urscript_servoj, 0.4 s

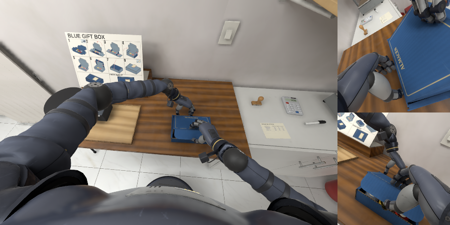R joints -5 45 -43 133 -7 -42 61, 378 -80 984, 25 40 -88, 91 21 36, 42, tips 16 17 124, 21 73 125, 4 75 125, -12 75 122, -27 74 110. L joints 66 13 -98 59 113 -45 -51, 528 -37 902, -17 -2 -99, -12 99 0, 52, tips 15 -13 124, 21 -80 125, 4 -80 125, -12 -81 122, -28 -83 109. Torso joints 847. Base. Head 7 57. Camera 119 8 1545, 54 6 -84, 11 -99 0
servoj([-0.0918, 0.7863, -0.7425, 2.3280, -0.1195, -0.7369, 1.0649]) # right
rq_move(142) # right
set_thumb([0.016, 0.017, 0.124]) # right
set_index([0.021, 0.073, 0.125]) # right
set_middle([0.004, 0.075, 0.125]) # right
set_ring([-0.012, 0.075, 0.122]) # right
set_little([-0.027, 0.074, 0.110]) # right
servoj([1.1562, 0.2270, -1.7022, 1.0333, 1.9806, -0.7905, -0.8888]) # left
rq_move(118) # left
set_thumb([0.015, -0.013, 0.124]) # left
set_index([0.021, -0.080, 0.125]) # left
set_middle([0.004, -0.080, 0.125]) # left
set_ring([-0.012, -0.081, 0.122]) # left
set_little([-0.028, -0.083, 0.109]) # left
set_torso([0.847])
set_base([0.000, 0.000, 0.0000])
set_head([0.1150, 0.9965])

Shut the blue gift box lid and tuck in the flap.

servoj([-0.1195, 0.7802, -0.7323, 2.3172, -0.1551, -0.7004, 1.0764]) # right
rq_move(151) # right
set_thumb([0.015, 0.018, 0.124]) # right
set_index([0.021, 0.071, 0.125]) # right
set_middle([0.004, 0.073, 0.125]) # right
set_ring([-0.012, 0.074, 0.122]) # right
set_little([-0.027, 0.069, 0.110]) # right
servoj([1.1564, 0.2265, -1.7020, 1.0328, 1.9810, -0.7912, -0.8874]) # left
rq_move(117) # left
set_base([0.000, 0.000, -0.0002])
set_head([0.1134, 0.9954])
